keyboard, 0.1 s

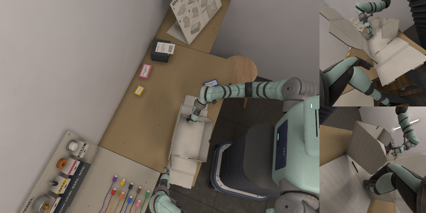R 84 1135 374, -40 91 12, -28 0 -96, 0, tips 13 34 104, 17 44 105, 3 44 105. L -48 1113 39, 2 100 3, -6 3 -100, 81, tips 13 10 103, 18 -88 105, 3 -89 105. Base. Camera 1977, -7 93 37, 100 8 0

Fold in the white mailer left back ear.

L> f2 w10
